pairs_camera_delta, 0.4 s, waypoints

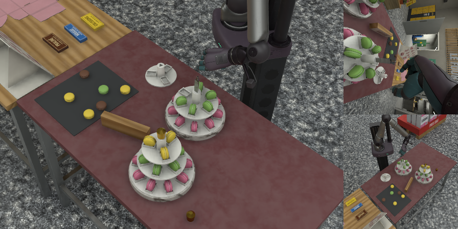R 131 -178 1731, -22 -4 97, -96 19 -21, 31, tips 15 15 125, 14 79 125, 7 43 74, -10 41 64, -22 39 59. Base. Camera 1439, 1 -66 -75

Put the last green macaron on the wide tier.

position x=-144 y=-81 z=+18 rotation rx=-3.2 ry=-18.6 rz=+12.1 grip=+1 thumb thumb_x=+0 thumb_y=+0 thumb_z=+0 index index_x=+0 index_y=+0 index_z=+0 middle middle_x=+0 middle_y=+0 middle_z=+0 ring ring_x=+0 ring_y=-1 ring_z=+1 little little_x=+0 little_y=+0 little_z=+0 | base forward=+0 left=+0 turn_left=+0.0
